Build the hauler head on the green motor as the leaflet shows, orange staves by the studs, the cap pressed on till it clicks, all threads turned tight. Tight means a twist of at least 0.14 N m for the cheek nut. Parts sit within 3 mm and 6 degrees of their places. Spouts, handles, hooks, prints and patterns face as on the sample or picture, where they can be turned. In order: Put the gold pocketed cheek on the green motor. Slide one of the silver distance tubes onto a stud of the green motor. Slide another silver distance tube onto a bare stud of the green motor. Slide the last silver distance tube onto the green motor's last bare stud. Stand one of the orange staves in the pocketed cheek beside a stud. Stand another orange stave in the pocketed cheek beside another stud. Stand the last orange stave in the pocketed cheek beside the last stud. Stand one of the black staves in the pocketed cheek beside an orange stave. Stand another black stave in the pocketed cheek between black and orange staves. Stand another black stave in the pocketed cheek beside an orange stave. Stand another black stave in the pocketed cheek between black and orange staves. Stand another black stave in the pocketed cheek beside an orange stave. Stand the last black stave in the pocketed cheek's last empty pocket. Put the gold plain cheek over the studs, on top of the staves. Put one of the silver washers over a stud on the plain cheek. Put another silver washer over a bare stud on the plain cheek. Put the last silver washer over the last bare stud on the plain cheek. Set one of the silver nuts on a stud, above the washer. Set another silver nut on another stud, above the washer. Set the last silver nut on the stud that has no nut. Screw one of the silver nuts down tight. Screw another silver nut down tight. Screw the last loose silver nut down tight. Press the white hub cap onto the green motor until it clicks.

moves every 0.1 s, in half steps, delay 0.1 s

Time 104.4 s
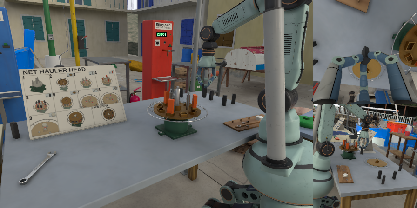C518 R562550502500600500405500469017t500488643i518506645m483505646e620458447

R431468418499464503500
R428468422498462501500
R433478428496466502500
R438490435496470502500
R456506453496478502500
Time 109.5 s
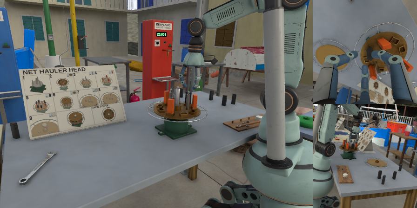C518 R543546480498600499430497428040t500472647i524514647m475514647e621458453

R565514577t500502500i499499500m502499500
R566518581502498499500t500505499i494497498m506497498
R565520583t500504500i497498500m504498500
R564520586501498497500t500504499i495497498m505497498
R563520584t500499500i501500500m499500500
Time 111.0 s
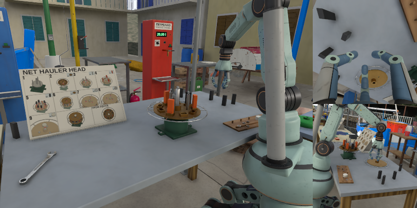C518 R598560544499600499435499424040t500472647i524514647m476514647e608461465

R558528567501498497500
R547530554
R527522532502498499500
R510514513
R502508504
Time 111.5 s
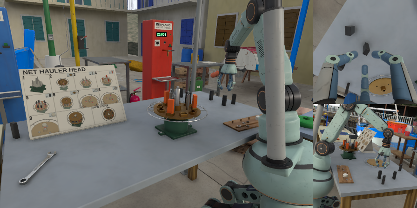C518 R610567558499600499436499423040t500472647i524514647m476514647e610466481

hold
R500502500
hold
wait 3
R500516500
R499534498500498500500
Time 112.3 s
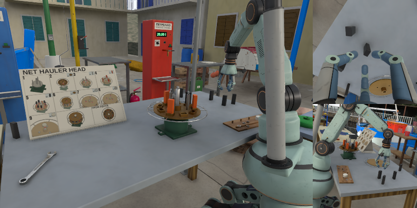C518 R610568558500600500436500423040t500472647i524514647m476514647e610466481

R500542500
R500540500
R500532500
R499524498
R499514498
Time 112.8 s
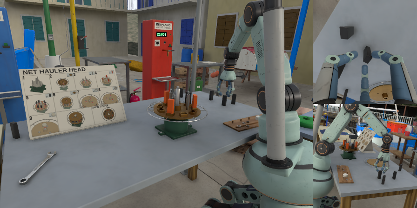C518 R610577558500600500437500423040t500472647i524514647m476514647e609468486

R500504500
hold
Rt500507500i495497500m505497500
Rt500502499i498499499m502499499
Rt500505498i494496498m506496498
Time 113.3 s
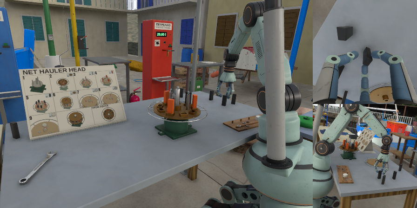C518 R610579558500600500437500423035t500475647i522513647m478513647e609469486

Rt500505500i496498500m504498500
Rt500503501i497499501m503499501
Rt500503501i502501501m498501501
Rt500501500i499500500m501500500
Rt500504498i494497497m506497497
Rt500508496i488493495m512493495
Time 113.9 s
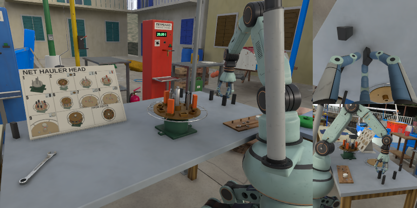C518 R610579558500600500437500423028t500480647i520511647m480511647e609469486

Rt500509496i487493494m513493494
hold
Rt500502499
hold
hold
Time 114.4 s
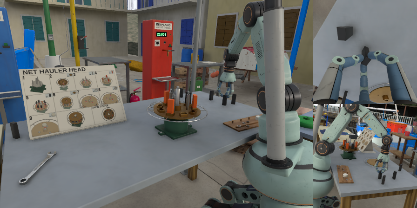C518 R610579558500600500437500423017t500488643i518506645m482506645e609469486

R500486500500498500500
R500472500
R496460495500496500500
R486452488500494500500
R469444474500490500500
